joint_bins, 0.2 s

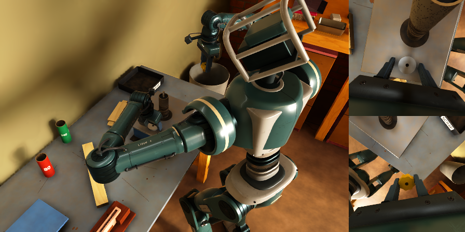R joints 102 24 -75 108 -73 105 -168, 363 -49 297, 0 1 -100, 97 -24 0, 37. L joints 63 80 -71 134 -95 68 -12, 345 236 121, 16 -31 -94, -90 -43 -1, 62. Torso joints 383. Base. Camera -364 644 991, 57 -42 -71, -58 -82 2

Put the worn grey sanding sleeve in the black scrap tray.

128 128 128 128 128 128 128 3 133 133 135 131 140 128 125 143 128 128 128 128
